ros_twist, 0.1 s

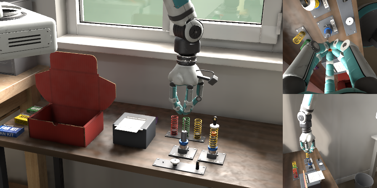R 585 -89 160, -1 0 -100, -74 67 0, 8, tips 0 -11 147, 12 -4 146, 7 10 147, -7 10 147, -11 -3 146. Base. Camera -226 -966 661, 55 75 -36, 81 -59 1

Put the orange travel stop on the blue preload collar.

twist: {linear: {x: 0.005, y: 0.001, z: -0.001}, angular: {x: 0.00, y: 0.00, z: 0.00}}
gripper: {position: 0.000}
thumb: {thumb_x: 0.000, thumb_y: 0.000, thumb_z: 0.000}
index: {index_x: 0.000, index_y: 0.000, index_z: 0.000}
middle: {middle_x: 0.000, middle_y: 0.000, middle_z: 0.000}
ring: {ring_x: 0.000, ring_y: 0.000, ring_z: 0.000}
little: {little_x: 0.000, little_y: 0.000, little_z: 0.000}
cmd_vel: {linear: {x: 0.000, y: 0.000}, angular: {z: 0.00}}
